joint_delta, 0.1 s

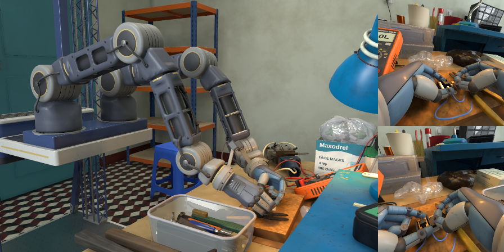R joints 0 67 4 91 -3 -40 60, 885 -63 620, 52 59 -62, 77 -64 5, 0, tips 14 33 91, 16 44 92, 5 37 62, -8 34 55. L joints 3 74 7 78 126 45 -94, 871 -30 616, 14 -85 -51, -99 -13 -7, 10, tips 17 -23 105, 13 -53 105, 5 -38 53, -8 -36 47. Torso joints 357. Camera 1092 -758 931, -53 83 -17, 85 53 0

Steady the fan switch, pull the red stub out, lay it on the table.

R499500500499501501500500t501504497i501496497m500500499r500500499 L499506499499498494502490t500469486i506530485m500500500r500500500
